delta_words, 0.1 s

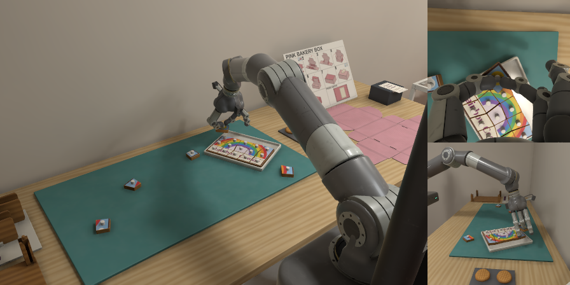R 42 718 1361, -12 94 33, 84 -8 53, 5, tips 0 -17 158, 30 95 176, 0 11 160, -30 95 176. Base. Camera 806, 0 51 86, 100 0 0

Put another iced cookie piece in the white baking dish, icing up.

R right 25 down 10 away 22 cw 9 close 5t500505497i500500500m500493495r500499500
